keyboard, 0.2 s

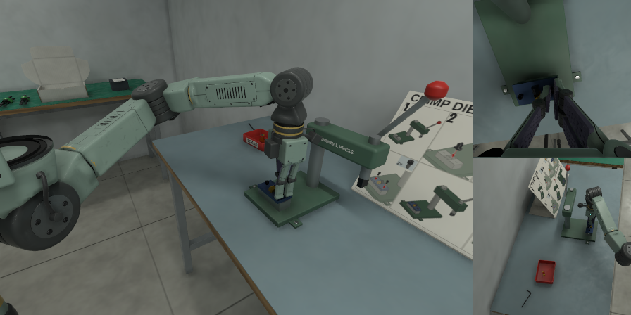R 108 349 493, 0 100 0, 34 0 -94, 5. Base. Camera 416, 0 47 88, 100 1 0

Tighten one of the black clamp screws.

> e9 x5
